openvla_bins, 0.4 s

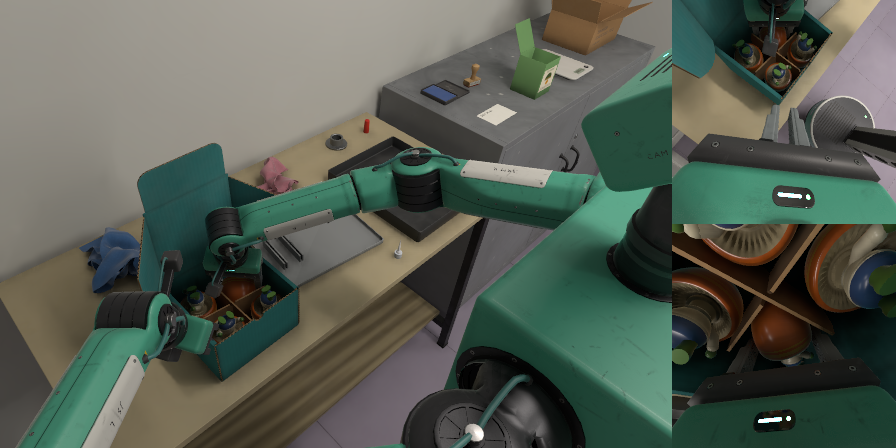R -213 132 1098, -4 57 82, -100 -7 0, 75. L -223 178 815, 12 28 95, 96 23 -19, 14. Base. Camera 906, 4 -74 -68

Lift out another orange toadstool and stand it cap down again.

128 126 127 128 128 128 168 128 128 128 128 128 128 33 128 128 128
